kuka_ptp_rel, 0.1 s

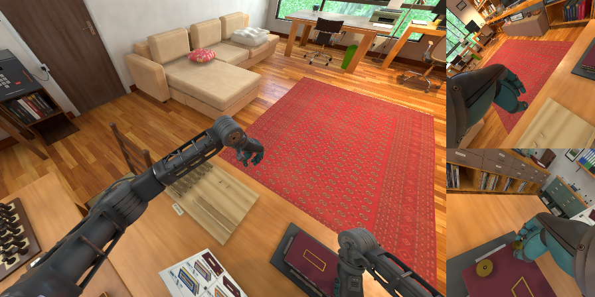R joints 54 52 -83 91 -96 103 27, 389 -329 74, 0 0 -100, -97 -23 0, 17, tips 15 30 124, 25 65 126, 6 60 125, -10 40 60. L joints 57 22 -47 81 55 -74 -3, 646 73 280, -2 3 -100, -73 69 3, 20, tips 15 -29 125, 24 -64 126, 6 -65 125, -10 -41 66. Torso joints 456. Base. Camera 233 28 818, 62 24 -75, 36 -93 0

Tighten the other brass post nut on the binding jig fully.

R: GRIP(24.2)
R: SET_thumb({thumb_x 0.1, thumb_y -2.8, thumb_z 0.3})
R: SET_index({index_x 0.2, index_y 2.5, index_z 0.1})
R: SET_middle({middle_x 0.0, middle_y 3.8, middle_z 0.1})
